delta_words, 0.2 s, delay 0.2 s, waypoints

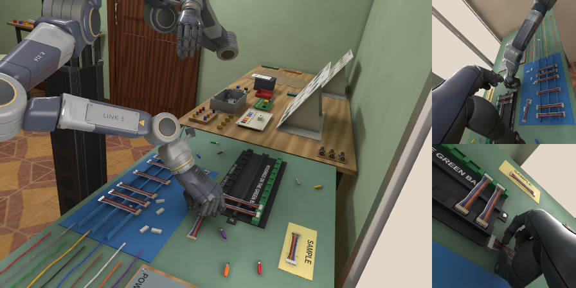R 29 484 589, 2 100 0, 94 -2 -34, 2, tips 17 35 106, 20 59 108, 7 44 63, -10 42 57, -22 42 51. L -81 172 933, 1 97 -26, -6 26 96, 96, tips 15 12 123, 21 -106 124, 4 -106 125, -13 -107 122, -28 -104 102. Base. Camera 490, 5 44 90, 99 -12 0

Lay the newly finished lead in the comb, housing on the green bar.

R up 2 tipnear 1 close 2t502509495i501490494m500500500r500501499l500500500 L right 0 tipaway 0 B500500501
